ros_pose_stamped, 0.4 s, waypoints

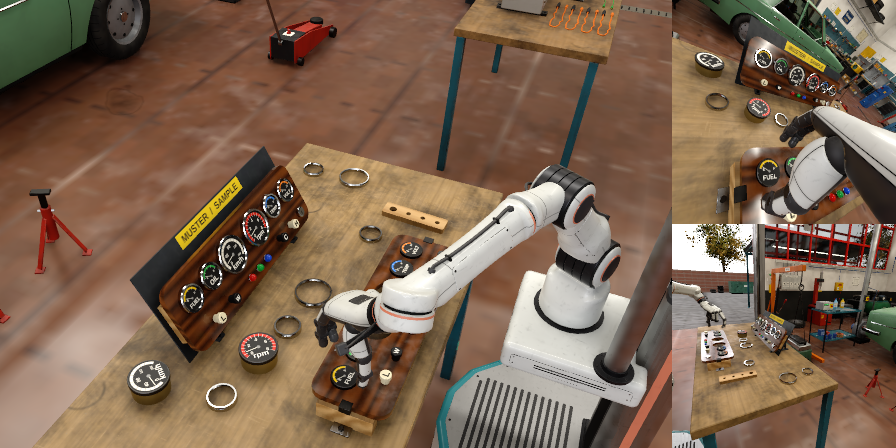R 464 515 120, 1 -1 -100, 82 -57 1, 100, tips 21 5 177, 34 126 178, 9 127 178, -14 57 94, -30 55 84. Base. Camera 182 1294 1114, 29 -73 -62, -92 -39 3
pose: {position: {x: 0.4638, y: 0.5149, z: 0.1200}, orientation: {x: 0.886, y: 0.463, z: 0.001, w: 0.005}}
gripper: {position: 0.0997}
thumb: {thumb_x: 0.0209, thumb_y: 0.0055, thumb_z: 0.1768}
index: {index_x: 0.0340, index_y: 0.1263, index_z: 0.1785}
middle: {middle_x: 0.0086, middle_y: 0.1266, middle_z: 0.1777}
ring: {ring_x: -0.0144, ring_y: 0.0572, ring_z: 0.0936}
little: {little_x: -0.0304, little_y: 0.0555, little_z: 0.0843}
base: {forward: 0.0000, left: 0.0000, turn_left: 0.000}

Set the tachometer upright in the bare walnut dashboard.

pose: {position: {x: 0.4639, y: 0.5144, z: 0.1199}, orientation: {x: 0.887, y: 0.462, z: 0.001, w: 0.005}}
gripper: {position: 0.0995}
thumb: {thumb_x: 0.0210, thumb_y: 0.0055, thumb_z: 0.1769}
index: {index_x: 0.0340, index_y: 0.1266, index_z: 0.1785}
middle: {middle_x: 0.0086, middle_y: 0.1267, middle_z: 0.1776}
ring: {ring_x: -0.0145, ring_y: 0.0571, ring_z: 0.0936}
little: {little_x: -0.0300, little_y: 0.0555, little_z: 0.0844}
base: {forward: -0.0017, left: 0.0157, turn_left: 0.000}
